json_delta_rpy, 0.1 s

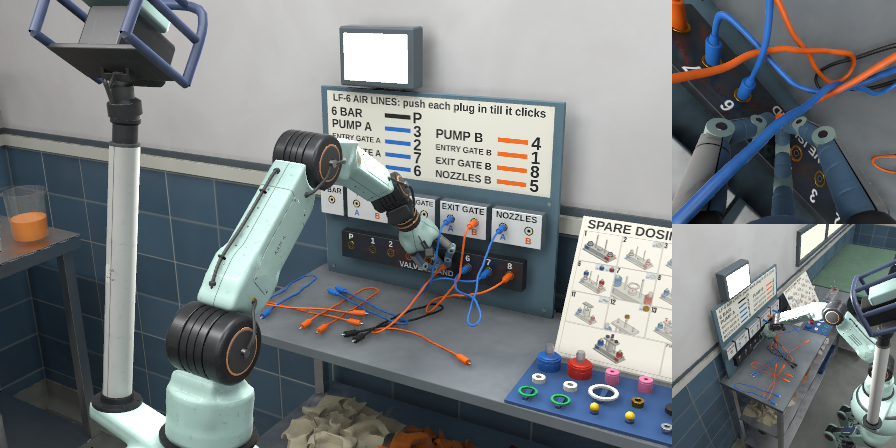R 690 93 964, 56 -14 -82, -31 88 -36, 4, tips 0 -19 144, 3 3 146, -6 1 147. Base. Camera -728 -995 1677, 67 67 -32, 70 -71 -3

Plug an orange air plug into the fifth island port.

{"arm": {"grip": 0.11, "thumb": {"thumb_x": 0.0, "thumb_y": -1.5, "thumb_z": 1.0}, "index": {"index_x": 2.0, "index_y": 1.0, "index_z": 2.0}, "middle": {"middle_x": -1.5, "middle_y": 1.0, "middle_z": 2.0}}}
